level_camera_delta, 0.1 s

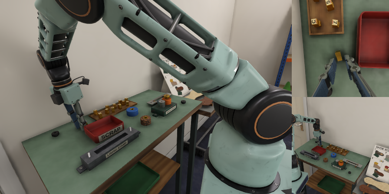R -292 318 533, 7 99 12, 88 0 -48, 26. Base. Camera 343, -2 36 93, 100 5 0

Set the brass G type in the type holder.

R499499501501500499500 B500500500
